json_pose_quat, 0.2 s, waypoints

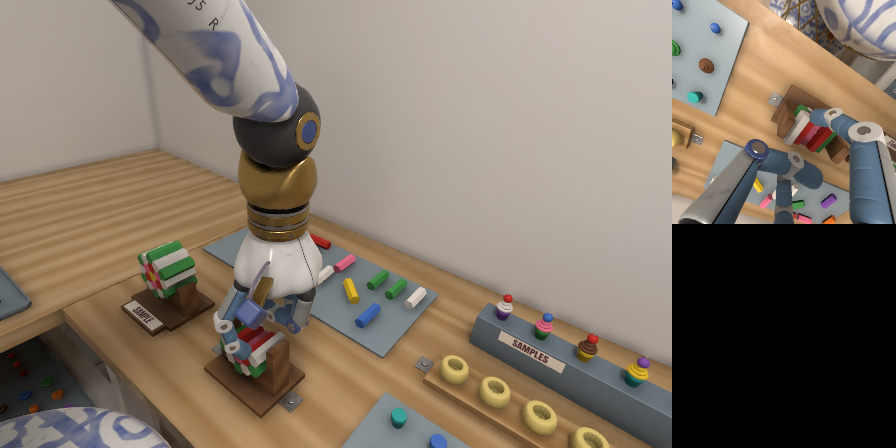R 354 -44 914, 0 -1 -100, 16 99 -1, 58, tips 0 29 102, 36 20 147, -36 20 146. Base. Camera 81 -240 1252, 79 39 -48, 47 -88 7
{"arm": {"position": [0.354, -0.044, 0.914], "rotation": [0.001, 0.082, 0.997, -0.003], "gripper": 0.058, "thumb": [0.000, 0.029, 0.102], "index": [0.036, 0.020, 0.147], "middle": [-0.036, 0.020, 0.146]}, "base": [0.000, 0.000, 0.000]}

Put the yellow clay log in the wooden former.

{"arm": {"position": [0.380, -0.046, 0.940], "rotation": [0.001, 0.034, 0.999, -0.003], "gripper": 0.059, "index": [0.036, 0.021, 0.146]}}
